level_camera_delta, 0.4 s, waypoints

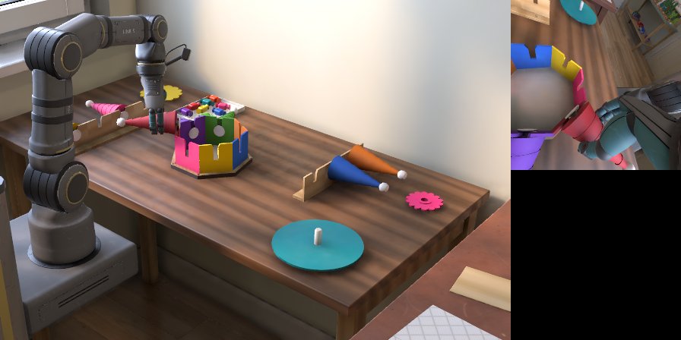R -212 747 1656, 3 93 37, -2 37 -93, 35, tips 13 15 104, 18 64 105, 3 62 105. Base. Camera 844, 0 46 89, 100 -1 0

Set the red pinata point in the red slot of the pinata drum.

R500536499500500500485t502521495i499486497m500492498 B500500500
